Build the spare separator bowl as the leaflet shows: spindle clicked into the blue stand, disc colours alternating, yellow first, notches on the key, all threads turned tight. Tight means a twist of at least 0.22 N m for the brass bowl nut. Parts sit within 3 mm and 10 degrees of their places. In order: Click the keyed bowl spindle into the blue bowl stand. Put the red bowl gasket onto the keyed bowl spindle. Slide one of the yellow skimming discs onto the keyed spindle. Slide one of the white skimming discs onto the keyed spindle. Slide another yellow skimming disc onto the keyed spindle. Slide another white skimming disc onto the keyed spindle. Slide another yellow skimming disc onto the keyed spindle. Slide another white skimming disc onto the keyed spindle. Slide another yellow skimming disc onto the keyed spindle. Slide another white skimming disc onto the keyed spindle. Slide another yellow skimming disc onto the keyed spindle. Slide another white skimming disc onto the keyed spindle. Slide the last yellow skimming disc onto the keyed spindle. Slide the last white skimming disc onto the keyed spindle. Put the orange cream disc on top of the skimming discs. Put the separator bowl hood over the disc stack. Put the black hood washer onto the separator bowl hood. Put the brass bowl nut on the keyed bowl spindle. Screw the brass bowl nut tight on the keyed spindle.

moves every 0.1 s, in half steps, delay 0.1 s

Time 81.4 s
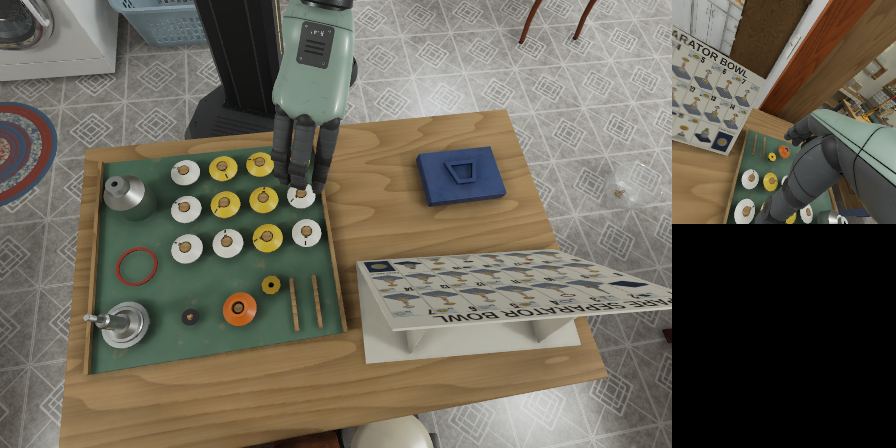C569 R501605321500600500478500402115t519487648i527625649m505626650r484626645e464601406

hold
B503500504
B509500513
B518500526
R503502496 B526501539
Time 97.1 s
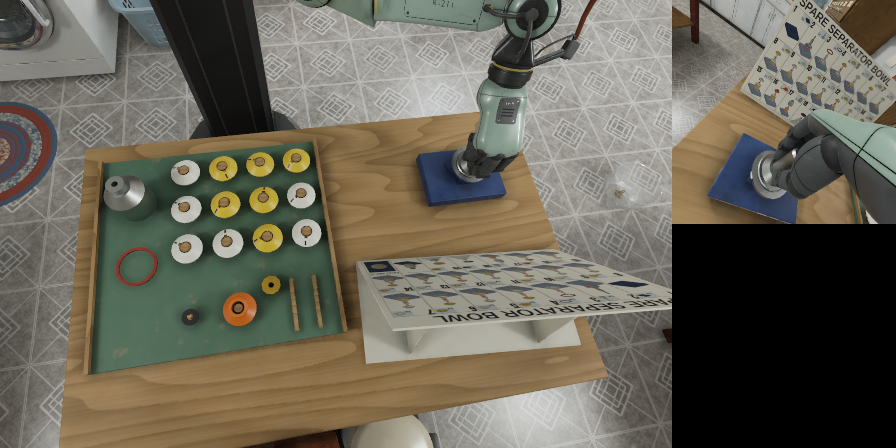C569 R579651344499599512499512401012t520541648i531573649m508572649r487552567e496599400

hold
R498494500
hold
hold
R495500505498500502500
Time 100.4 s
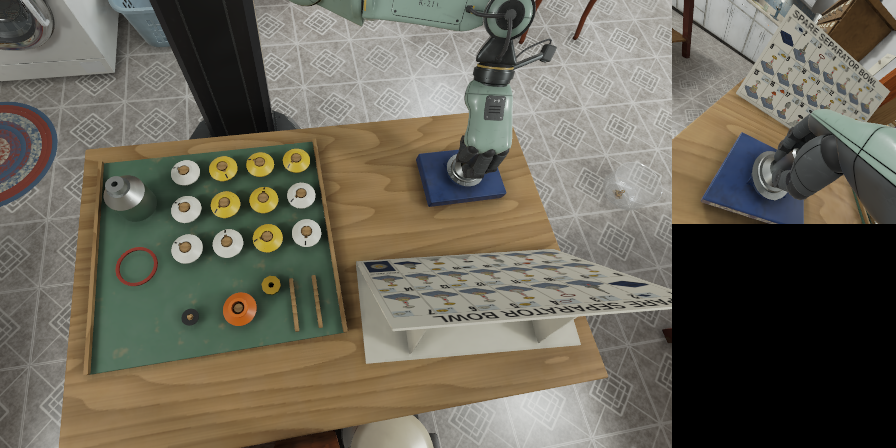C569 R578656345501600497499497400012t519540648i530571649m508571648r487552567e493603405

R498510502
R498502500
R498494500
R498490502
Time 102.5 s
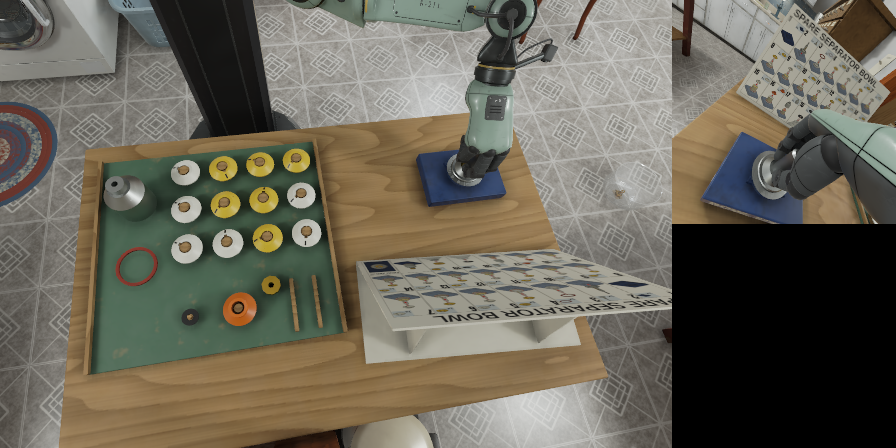C569 R578656345500600498499498400012t520540648i531572649m508571649r487552567e492604405

R498490500
R500490500
hold
hold
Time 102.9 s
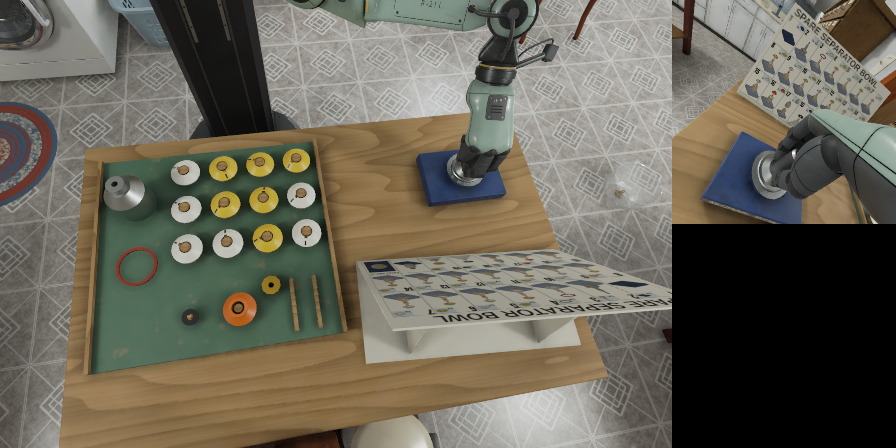C569 R578655345499600498499498400012t520540648i531572649m508572649r487552567e493604405

R498488500
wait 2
R498492500t501513496i499493498m500494497
R498492500500502500500t500504499i500498499m500498499
Rt500499500i500501500m500501500
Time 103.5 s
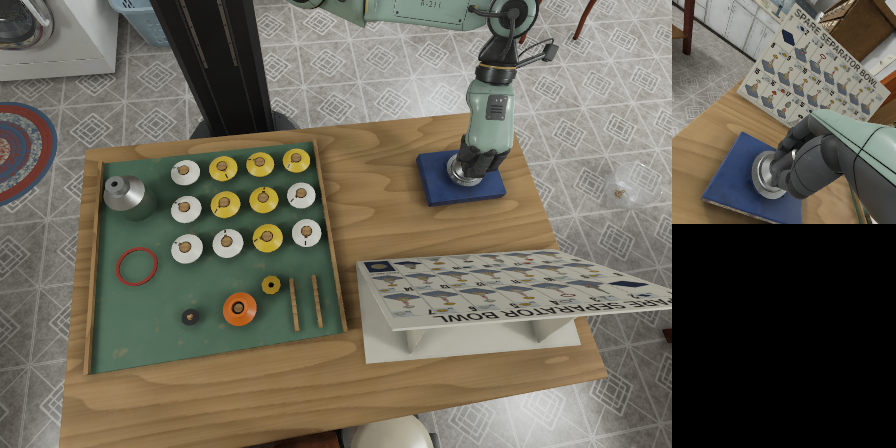C569 R578655345499600498499498400012t520540648i531572650m508572649r487552567e493604405

R500494502500500500500
R500498502500498500500i500501500m500501500
Rt500500499i500501500m500501500
R498504502t500498500i500503500m500503500
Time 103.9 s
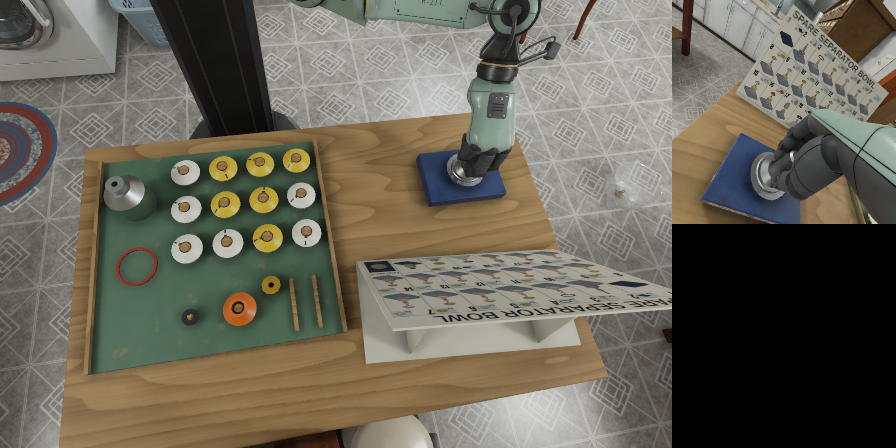C569 R578654345499600498499498400016t520538649i531573650m508573650r487552567e493603405

R498498502t500493500i500507500m500508500r500498504
R498472500t500489500i500510500m500511500r500497507
R498440500t500488500i500512500m500512500r500497509
R500416500t500489500i500512500m500511500r500498507
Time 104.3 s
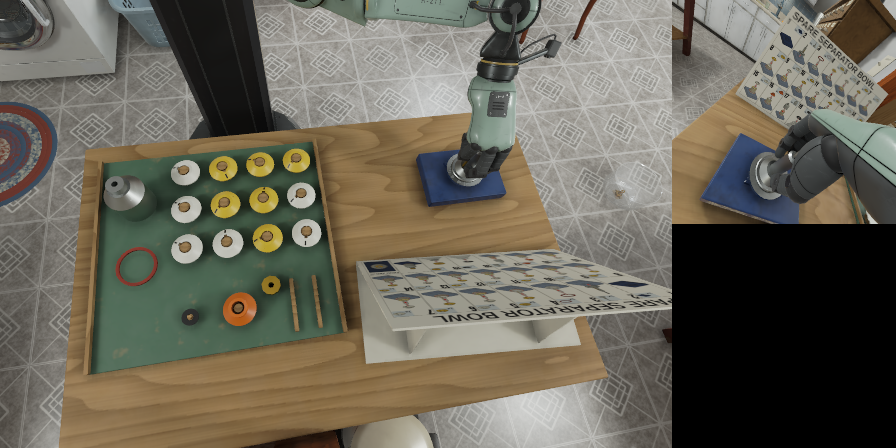C569 R577653345499600498499498400025t520534648i531578650m508579650r487551569e493603405

R500408500t500489500i500511500m500510500r500499505
R495420495t500489500i500511500m500510500r500500503
R484442487t500488500i500511500m500511500r500500502
R468466473502496500500t500488500i500511500m500511500
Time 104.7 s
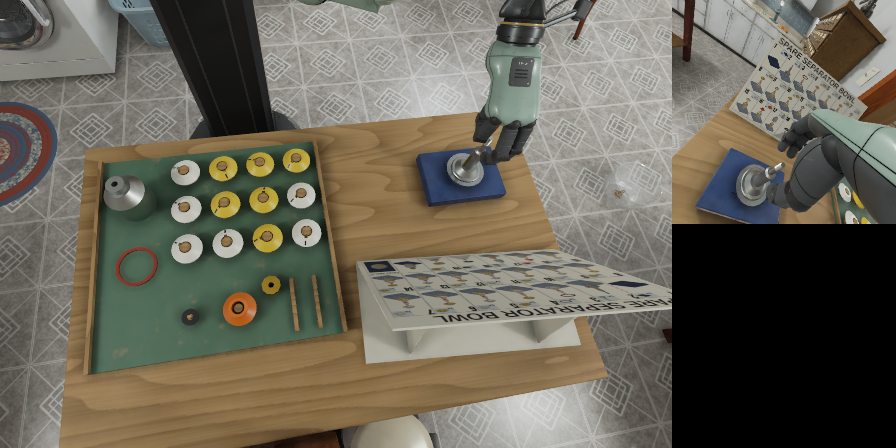C569 R577634344500600498499498400057t520518648i531594650m508594650r487548578e495601404

R450486460502492500500t500488500i500511500m500511500r500500501
R430498446500492500500t500489500i500511500m500511500
R417504438500490500500t500489500i500511500m500511500
R411508437500490502500t500490500i500510500m500511500
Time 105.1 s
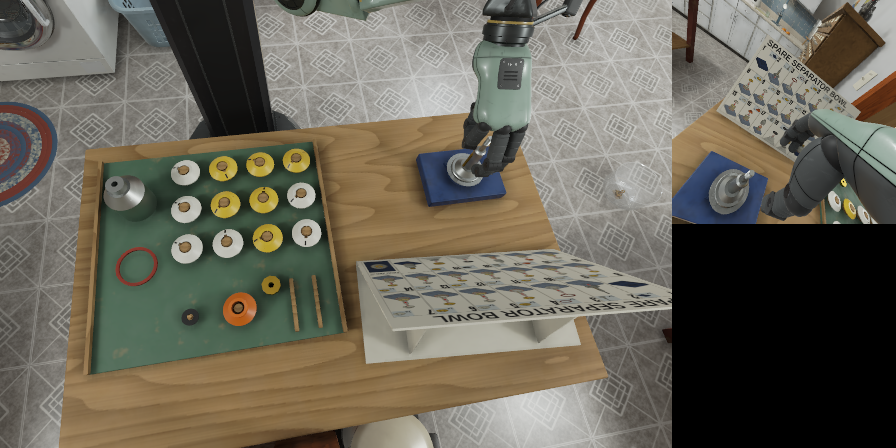C569 R567629336500600498504498400086t520504648i531609650m508608650r487548580e489605400

R409510437500490502500m500507500
R409510439500490500500
R407510438500490500500
R404512442500490500500
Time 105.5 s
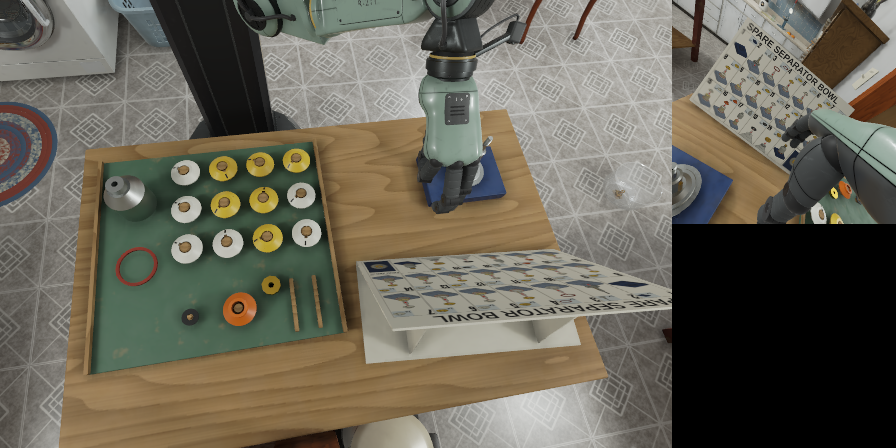C569 R547631322500600499512499401106t519494648i531619650m508618650r487548580e475613396

R403512446500490500500
R401514450500490500500
R400516454500490500500
R399518458500490502500
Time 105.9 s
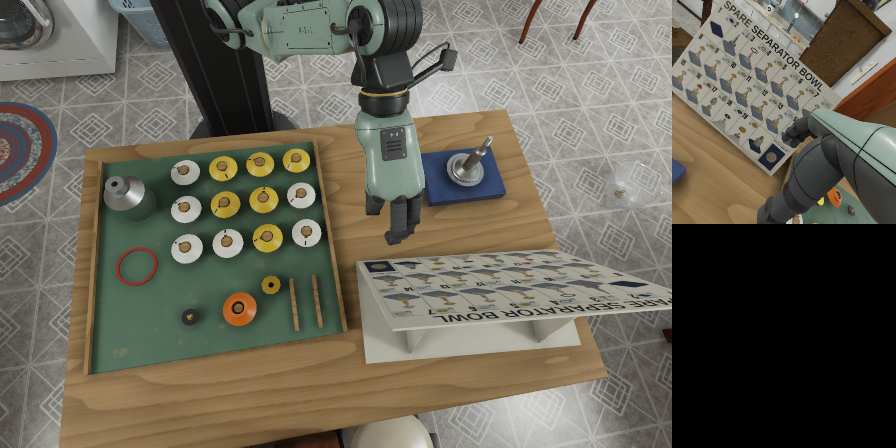C569 R528633312500600499519499402106t519494648i531619650m508619650r487548580e461618393

R397518461500490502500
R396518467500490500500
R396520469500490500500
R393522471500490500500
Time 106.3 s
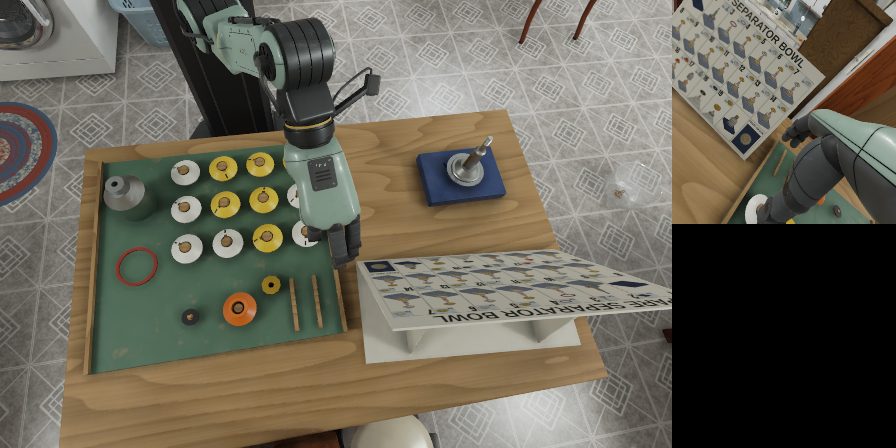C569 R502637302500600499528499404106t519494648i531619650m508619650r487548580e449622394

R395522473500490500500
R394520477500490502500
R394522481500488502500
R391522485500488500500
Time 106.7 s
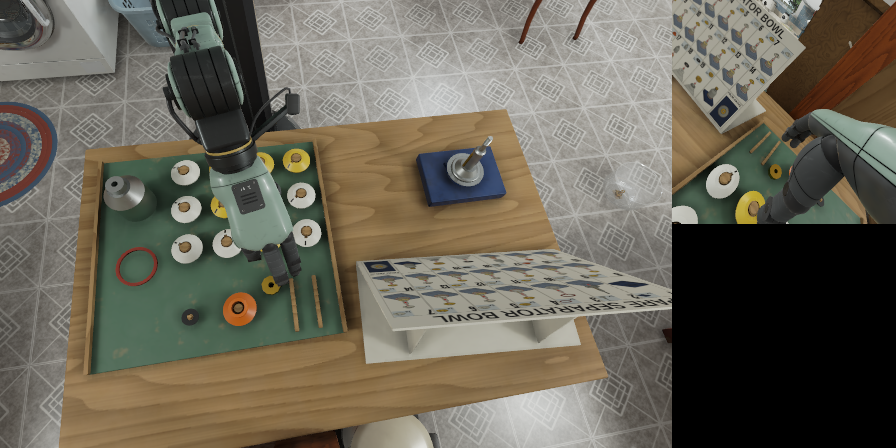C569 R482642297500600499535499406106t519494648i531619650m508619650r487548580e439624396

R392524489502490500500
R392526493502490502500
R391526495500490502500
R392526501500490500500
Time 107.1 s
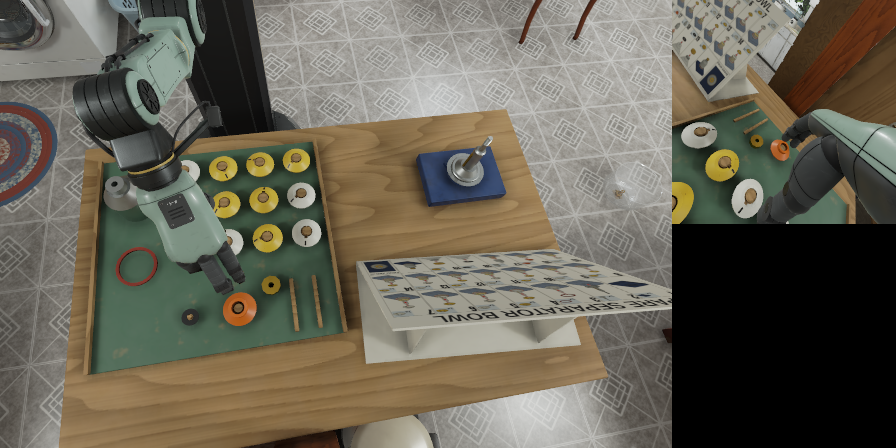C569 R455647294500600500544500410106t519494648i531619650m508619650r487548580e431625397

R392524505500490500500
R392526507500490502500
R394526507502490502500
R399524508502492500500
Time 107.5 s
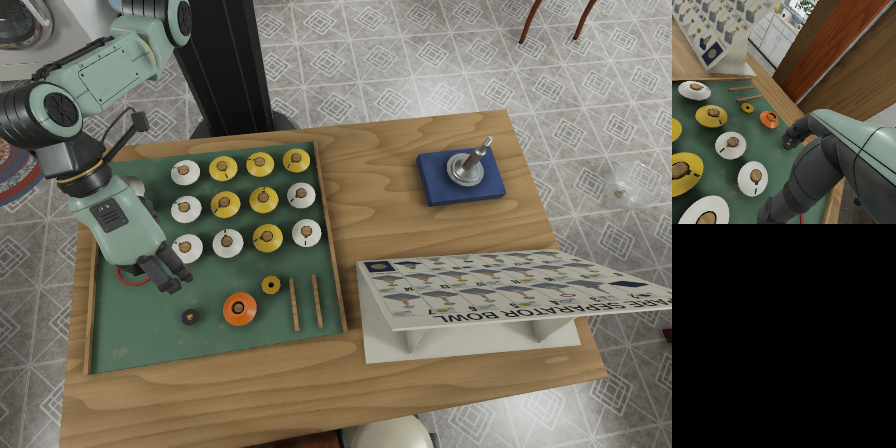C569 R431653295501600499552499414106t519494648i531619650m508619650r487548580e424625398

R408522507502492500500
R428518507500492502500
R449512504
R473506504502498502500
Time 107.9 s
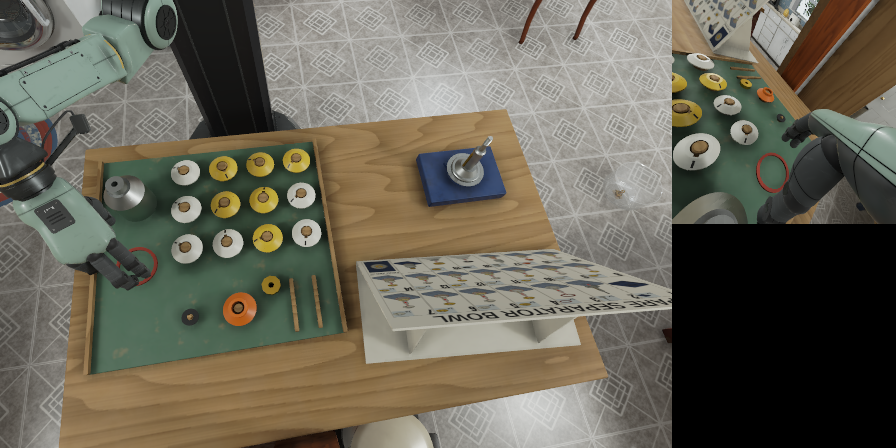C569 R411658297501600500557499418106t519494648i531619650m508619650r487548580e417624397

hold
hold
hold
hold
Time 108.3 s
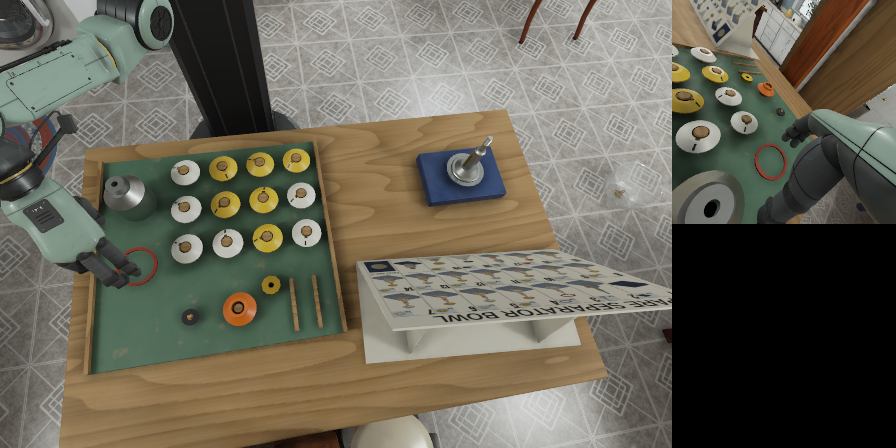C569 R408659297500600500558500419106t519494648i531619650m508619650r487548580e416624396

hold
hold
R500502498
R502502498
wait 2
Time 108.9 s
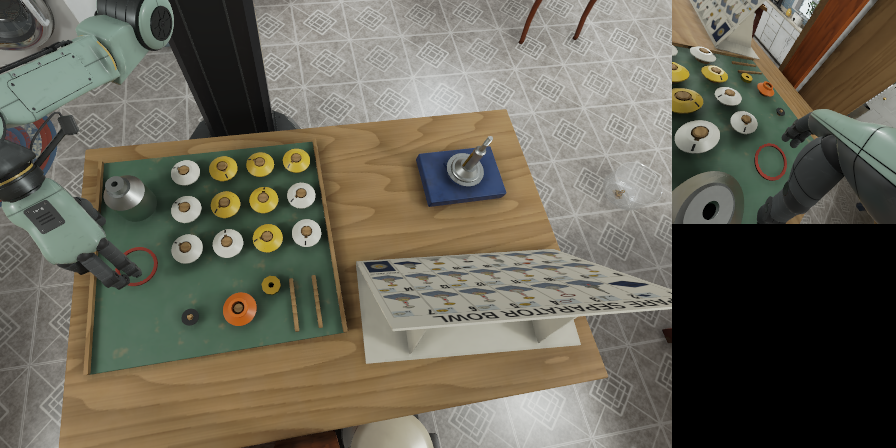C569 R408659297500600500558500419106t519494648i531619650m508619650r487548580e416624396

hold
Ri499500500m500499500
Rt500498500i496502500m499483498
Rt500496500i493504500m498451481
Rt500494499i492505499m499442458
Ri492504499m501455446
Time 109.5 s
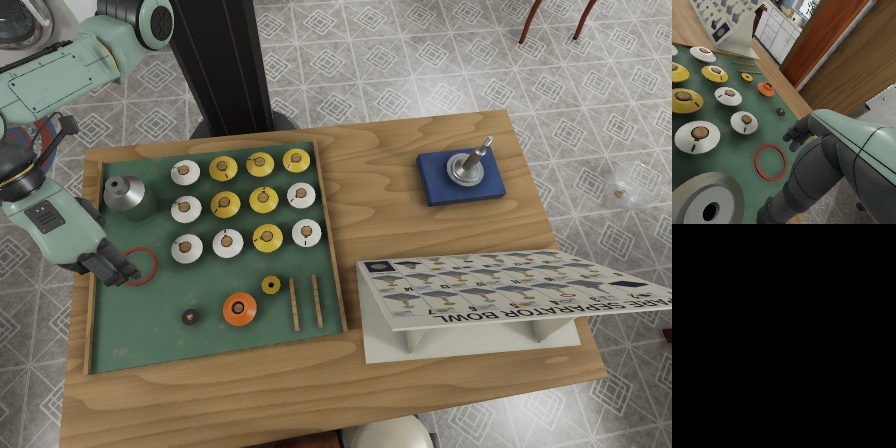C569 R408659297500600500558500419103t519493648i529620650m508608649r487548580e416624396

Rm502481461
hold
Rm500499494
hold
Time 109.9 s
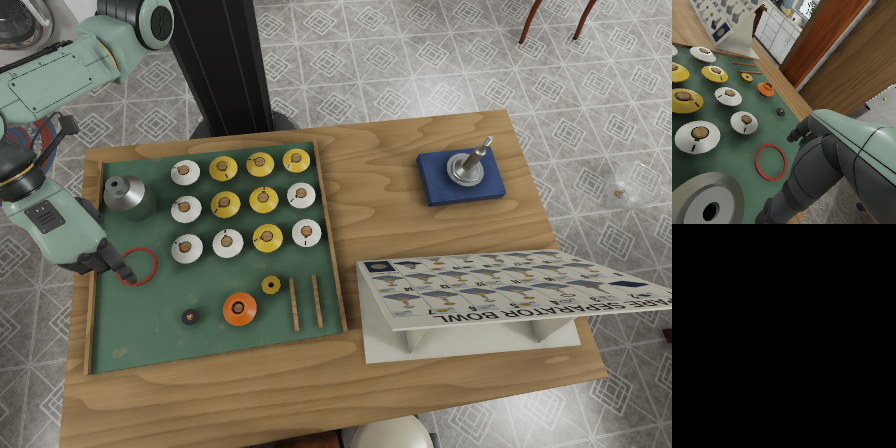C569 R408659297500600500558500419082t519488648i520625648m508553593r487548580e416624396

hold
Rm500500499
hold
R500502500t500507501i500490502
Rt500511501i500487502
R500504500t500513501i500485502
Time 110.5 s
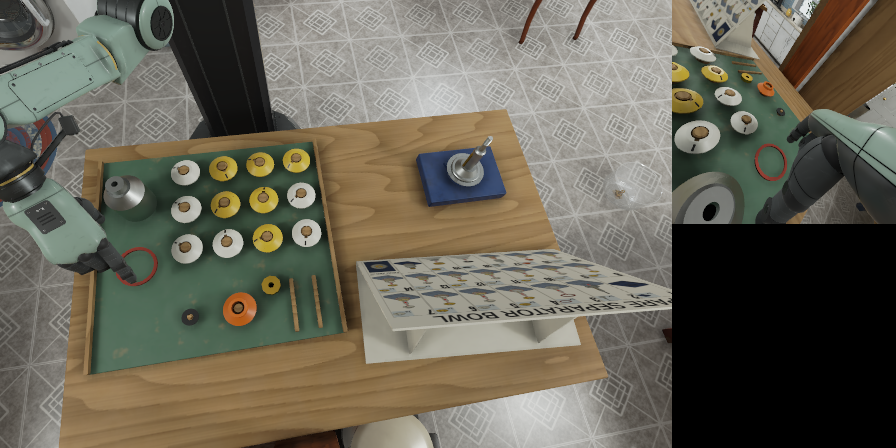C569 R408659297500600500558500419080t519489648i520623649m508553590r487548580e416624396

R500506500t500512500i500488500
R500510500t500511500i500489500
R500512500t500510499i500490494
R500514500t500510494i500490489
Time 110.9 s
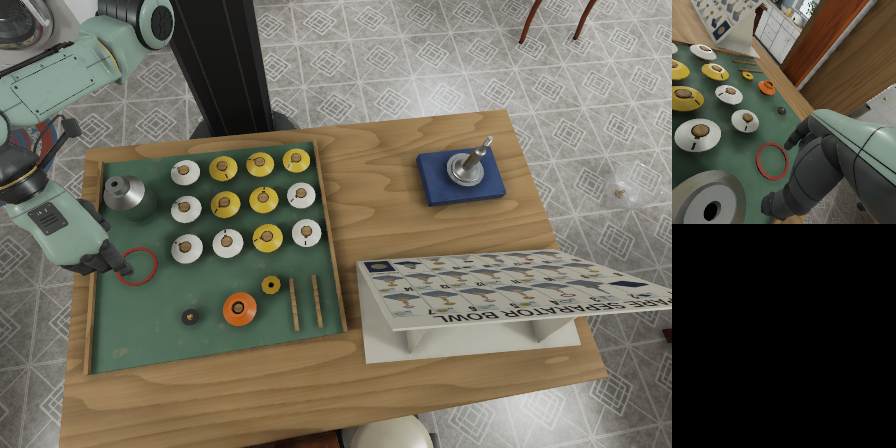C569 R408661297500600500558500419052t520506649i520603650m508553590r487548580e416624396

R500514500t501511486i502491484
R502516500t502510483i502491486
R502518500t502508486i502491491
R500518500t501508493i501490497
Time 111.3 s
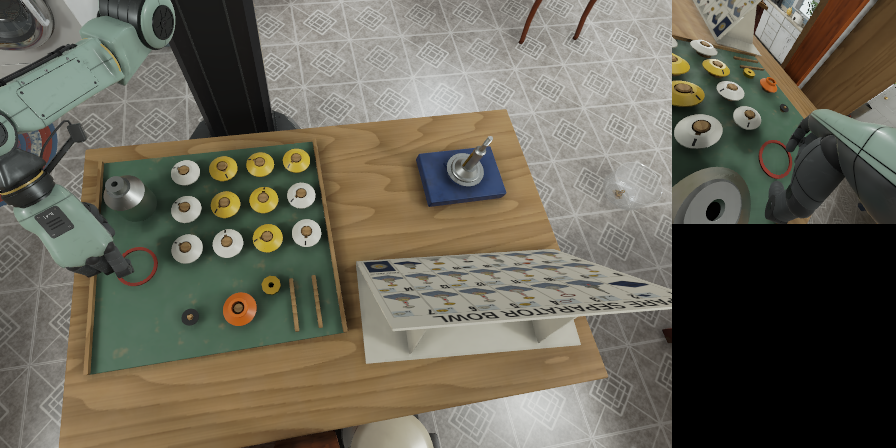C569 R408665297500600500558500419031t521521634i522590632m508553590r487548580e416624397

R500518502t500509497i501490499
R500520502t500509499i501490500
R500520500i501495500
R500520500t501505500i501495500
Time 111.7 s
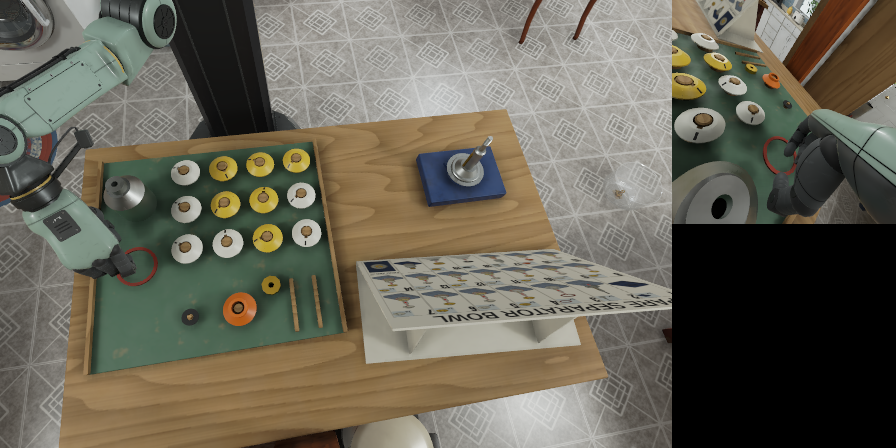C569 R408669297500600500558500419015t522531629i523577631m508553590r487548580e417625398

R500522500t500506500
R500520500t500497499
R500516500t500500498i500496498m500500498r500500498
R500512500t500499500i499500500m500500501r500500501
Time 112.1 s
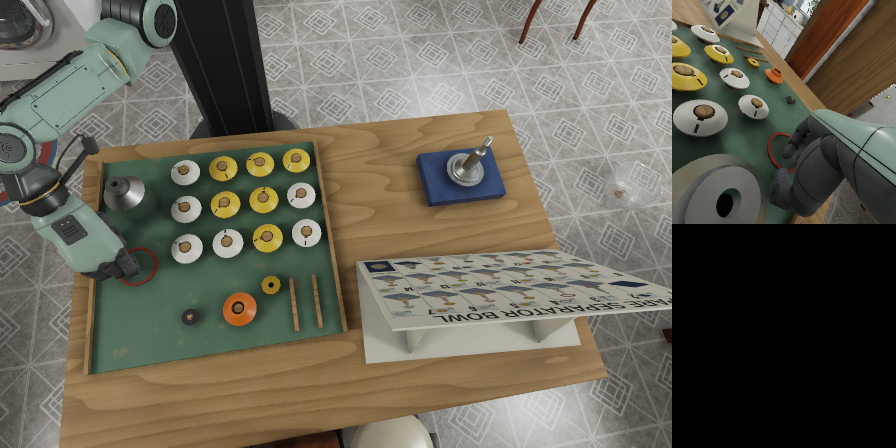C569 R408673297500600500558500419009t522535629i524574631m508552590r487548580e417625398

R500510500t500503500i500501500m500500501r500500501
R500510500t500504501m500500501r500500501
Rt500501500i500500501
Rt500503499i500497500m500500497r500500497
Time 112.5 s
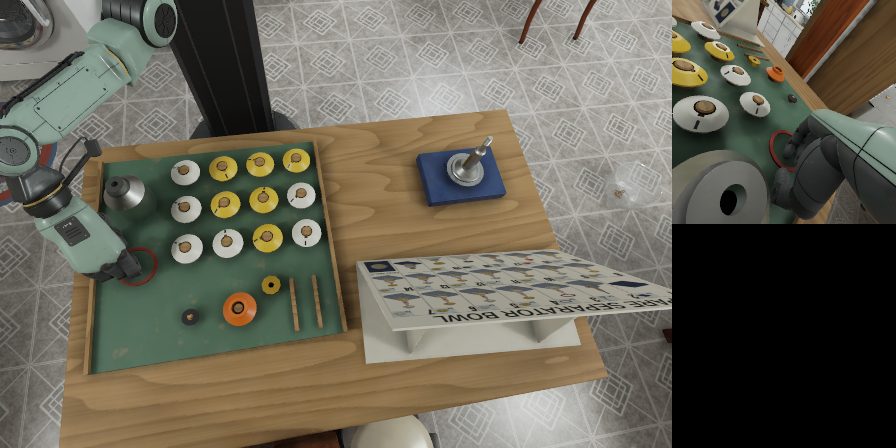C569 R408675297500600500558500419008t522536628i524573629m508552590r487548580e417625398

Rt501506498i501493498m500499496r500500496
Rt501507497
Rt501505499i501495499m500500496r500500496
Rt500502500m500500496
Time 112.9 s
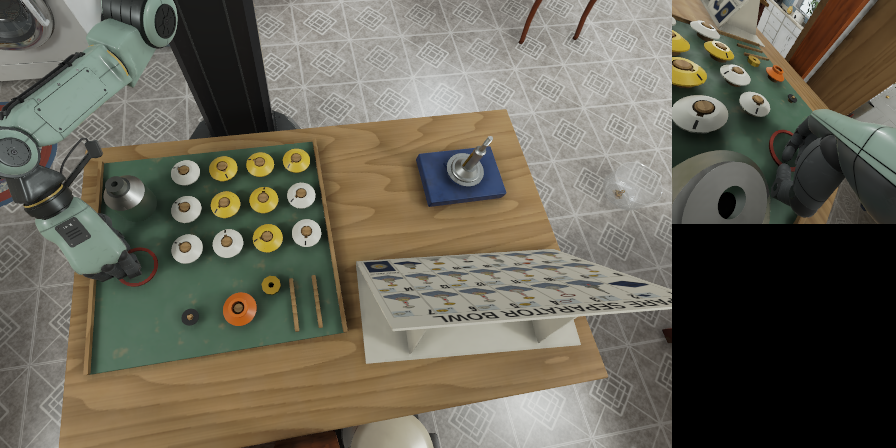C569 R408675297500600500558500419000t523542626i525567627m508552586r487548576e417625398

Ri500498501m500500496r500500497
Rm500500496r500501497
Rt500501501m500500496r500501497
Ri500499501m500500496r500501497
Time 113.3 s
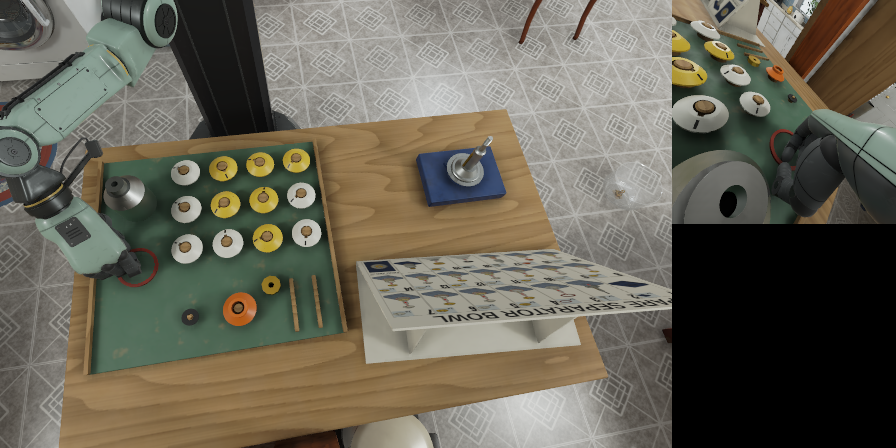C569 R408675297500600500558500419000t523543626i525565627m508552581r487549572e417625398

Rm500501497r500501497
Ri500498501
Rm500502499r500502498
Rt500501500r500501500
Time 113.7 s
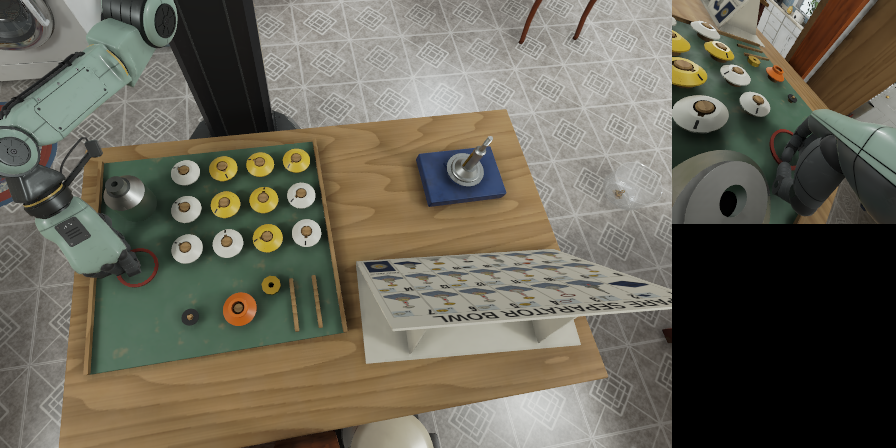C569 R408675297500600500558500419000t523544627i525564628m508553577r487550568e417625398

Rm500501500
Rt500502500m500500501
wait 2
R500502502i500498500
R500498502
R500492502
R500484500t500503499
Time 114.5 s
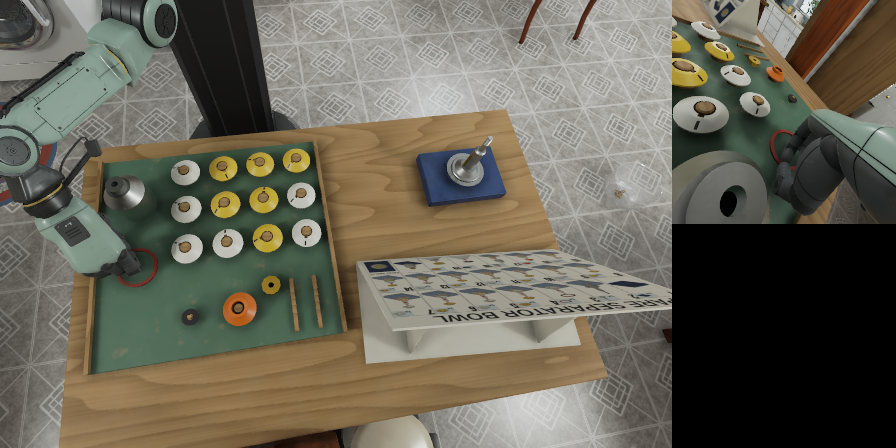C569 R408675297500600500558500419000t523544628i525564629m508554577r487551569e417625398

R500466500i501497500
R500448500
R502440498i500497499
R509442497500502500500t500503499i500496498
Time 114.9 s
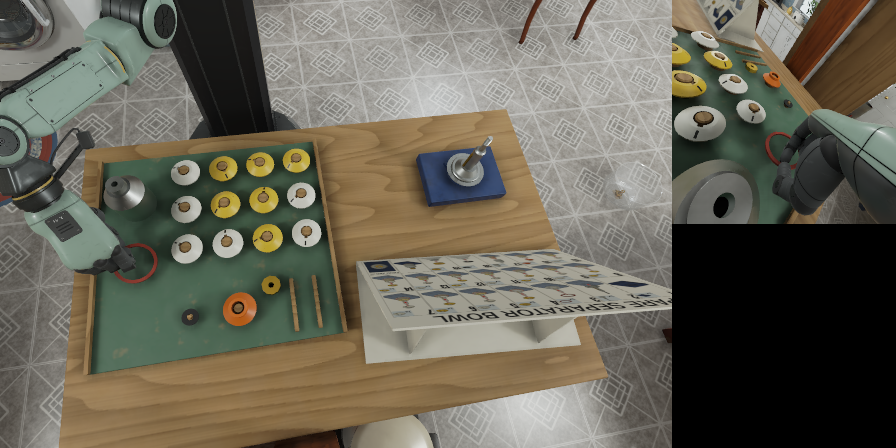C569 R408669297500600500558500419000t523545628i525563630m508554577r487551569e417625398

R525458496500504500500
R544476491500506500500
R567490484500510498500
R586498481500514498500
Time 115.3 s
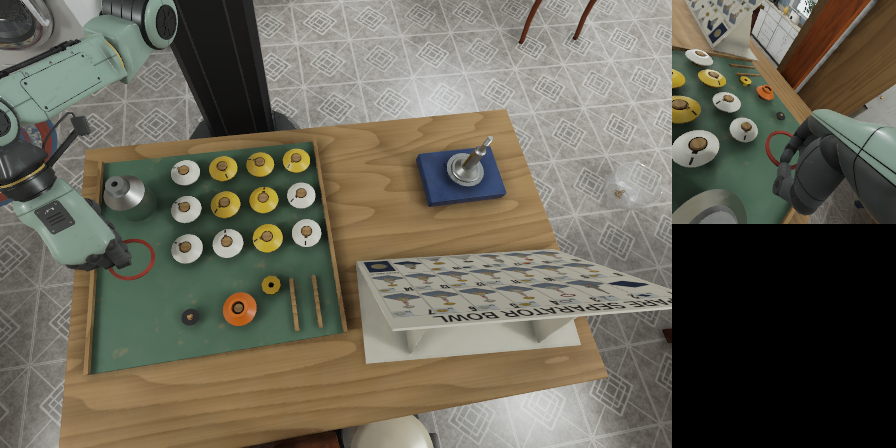C569 R413658296500600500556500417000t522544628i525563631m508554577r487551569e418625397

R598502481500516500500
R604502480500516500500
R605502478500516500500
R603502478498516500500
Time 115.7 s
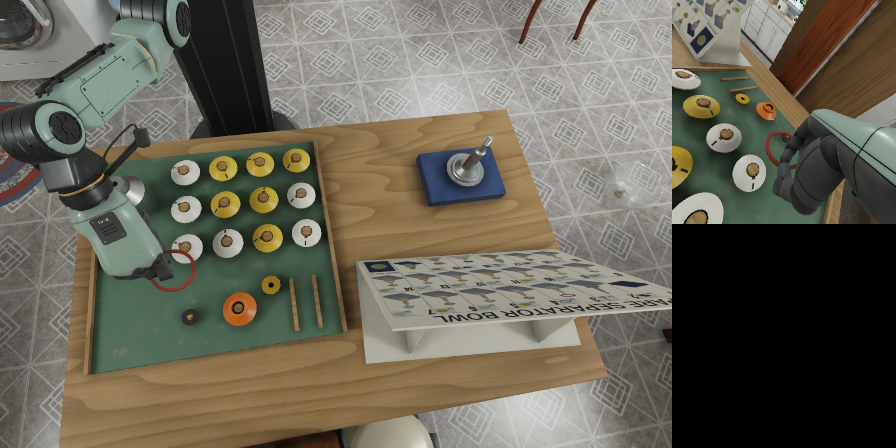C569 R431658292500600500547500412000t522544628i525563631m508554577r487551569e425625398

R603502478498516500500
R605502478498516498500
R605500478498516498500
R603502478500516500500
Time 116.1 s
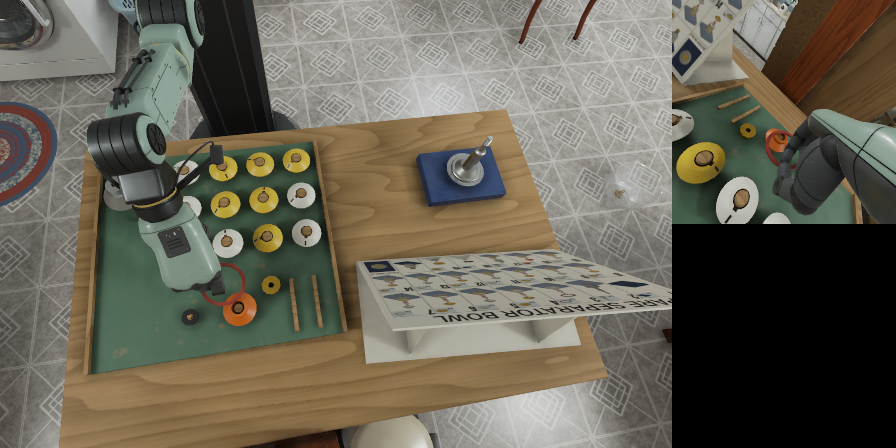C569 R457658286500600500534500406000t522544628i525563630m508554577r487551569e432624395

R603502478498516500500
R600502480498516500500
R590500482498514500500
R576502484498510500500
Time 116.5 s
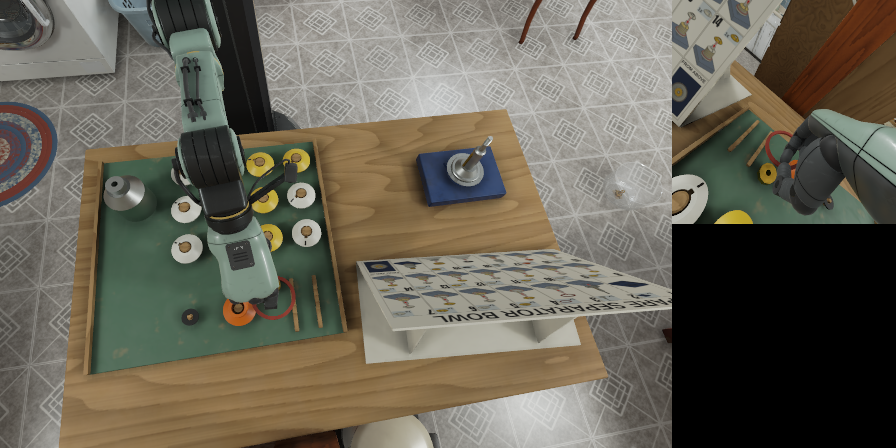C569 R480659281500600500522501402000t522544628i525563630m508554577r487551569e441621389

R552514490500508500500
R533524493500506498500
R515534496
R504538501
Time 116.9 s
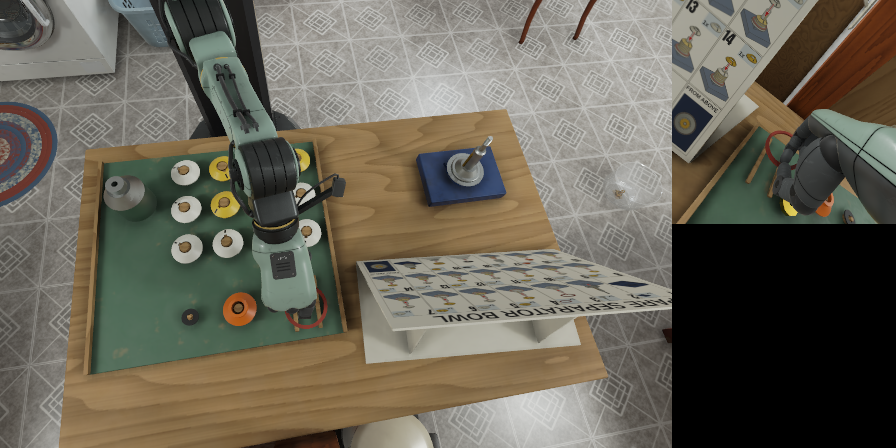C569 R492662278500600501515501401000t522544628i525563630m508554577r487551569e448618384

R500524502
hold
hold
hold
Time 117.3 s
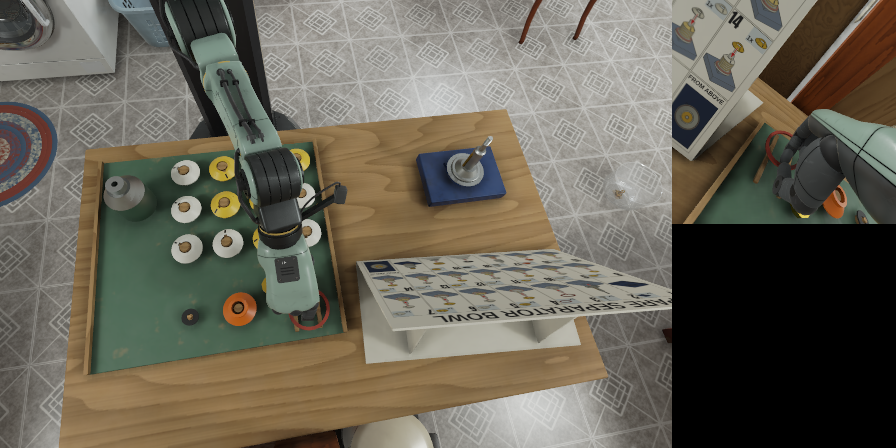C569 R493667279500600500515500401000t522544628i525563630m508554577r487551569e448619385

hold
R496514499
R494524499
R494524499
R498516500
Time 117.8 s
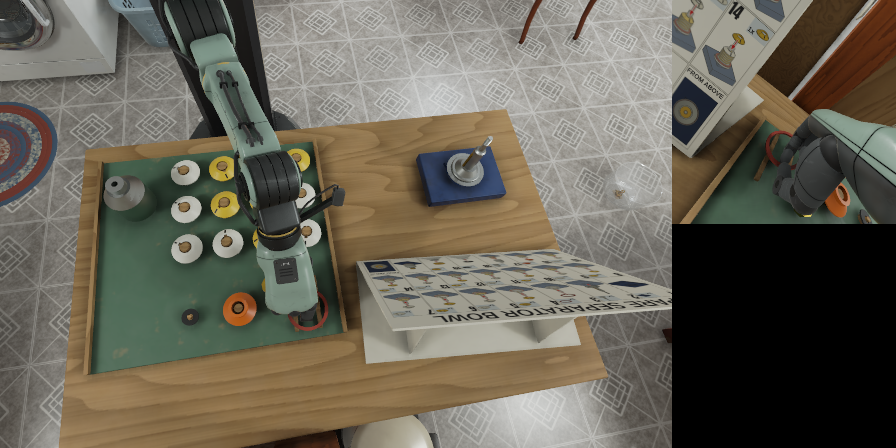C569 R492670278500600500515500401000t522544628i525563630m508554577r487551569e447619385

hold
hold
R500500500
hold
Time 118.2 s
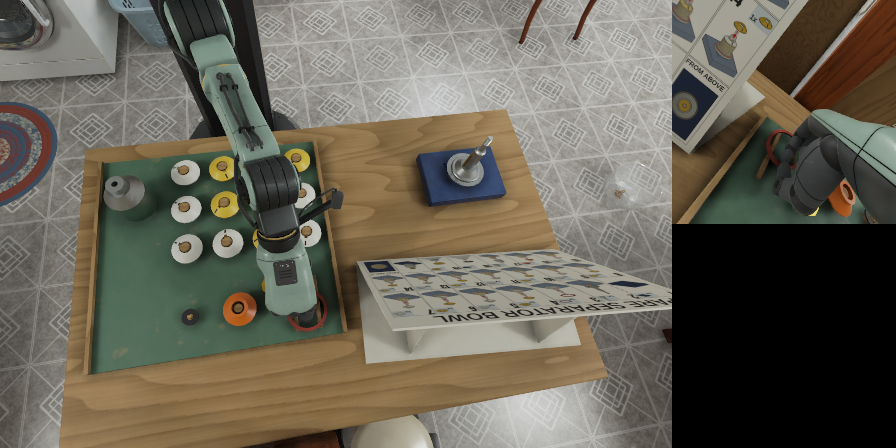C569 R492672278500600500515500401000t522544628i525563630m508554577r487551569e447619386

Rt501503499i501497498
Rt500501500i500499500
Rt500499500i500501500
hold
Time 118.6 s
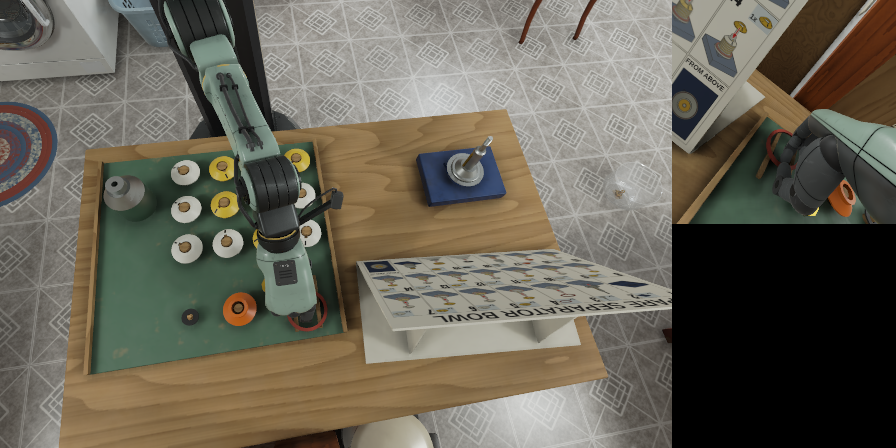C569 R492672278500600500515500401000t522544629i525563630m508554577r487551569e447619386

Rt500498500i500502500
Rt500496500i499506500m500500502r500499504
R500496500t500493500i499510500m500499508r500499506
R500478500t500492500i498511500m500498509r500499507
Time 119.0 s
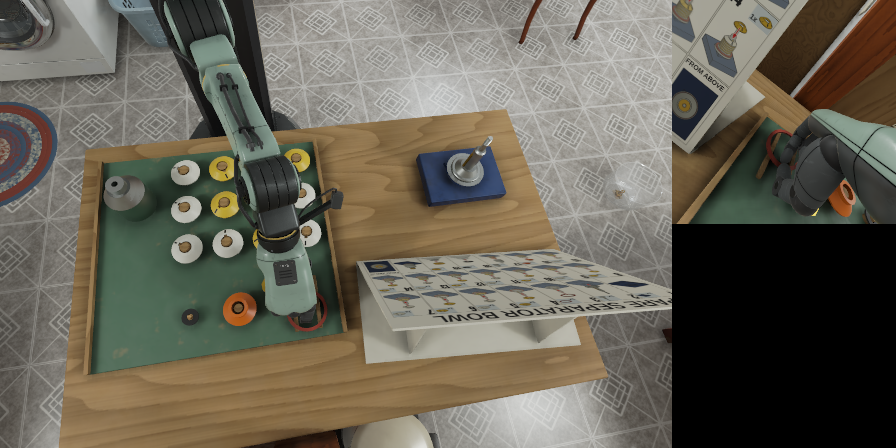C569 R492672278500600500515500401000t522543629i525564631m508554577r487551569e447619386

R503458496t500495500i499507500m500498505r500499506
R506454485t500499500m500500503r500499505
R512462474m500500503r500499503
R513472468m500501504
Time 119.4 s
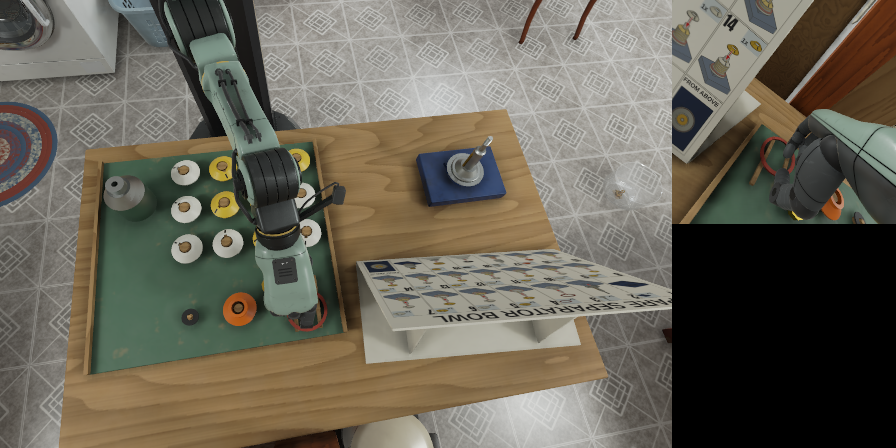C569 R493665277500600500515500401009t522536629i524576630m508552586r487549578e448618384

R513480472
R509488483
hold
hold
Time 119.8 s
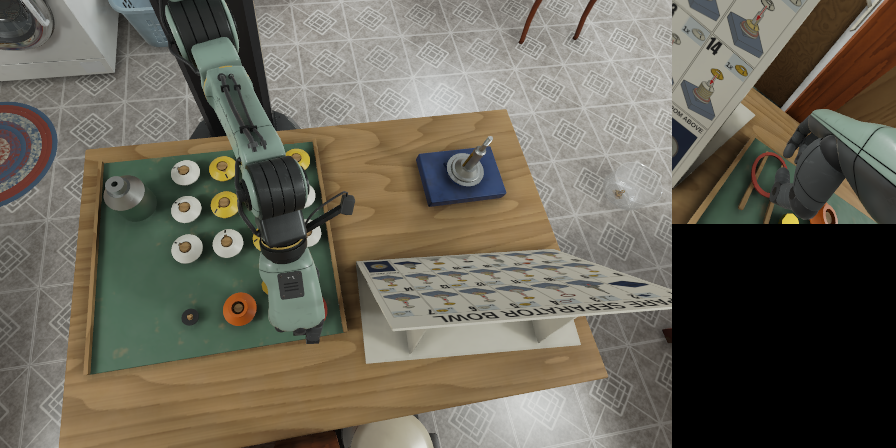C569 R495660271500600501515501401009t522536628i523576631m508553590r487549579e450614378

hold
hold
hold
Rt500497505i500504506m499500505
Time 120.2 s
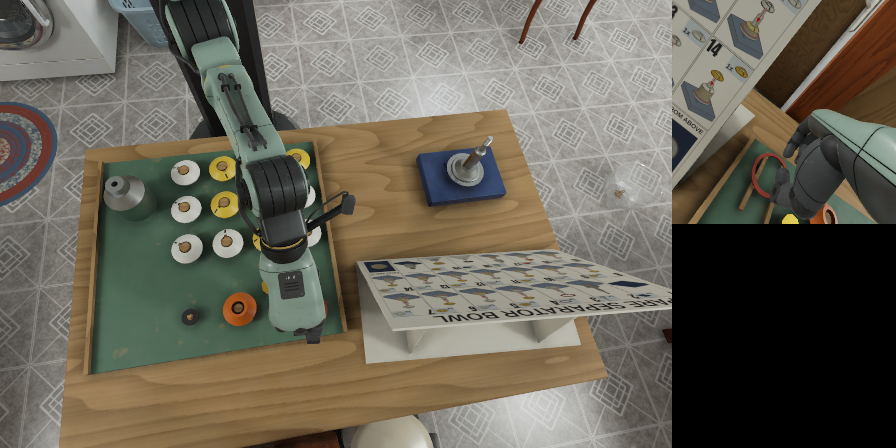C569 R495660271500600500515500401009t522536628i523576631m508553590r487549579e451614378

Rt500484516i499519517m498506526
Rt500468520i500536519m498532551
Rt500461515i506538512m500560552
Rt498469504i504525502m502560532
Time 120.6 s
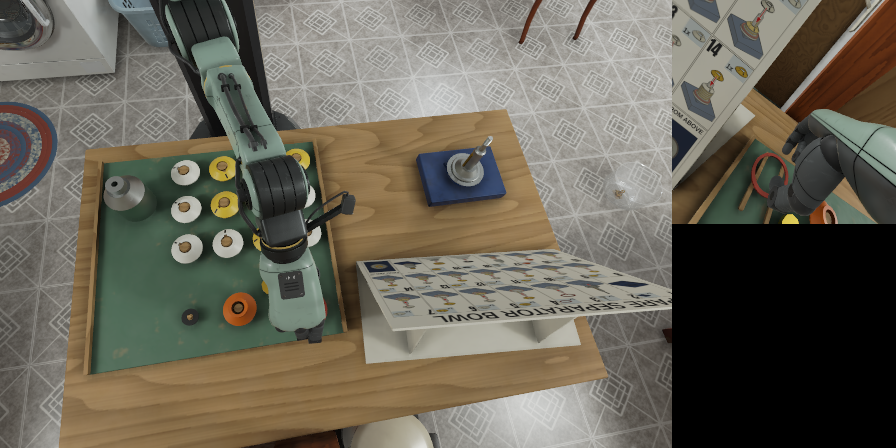C569 R495660271500600500515500401038t522521644i523597648m506558617r487549579e451614378

Rt498482498i506512498m501544509
Rt498491498i504505499m501521501
hold
hold
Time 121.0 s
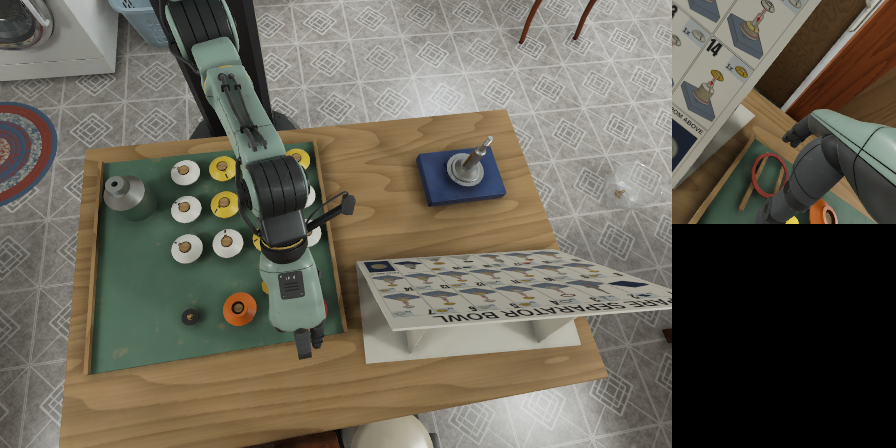C569 R495660271500600500515500401110t520490648i529619651m508620650r487549579e450614378

hold
Ri500501500
Rt500505501i500498500
R500502500496500499500t500509502i500493501m500496500
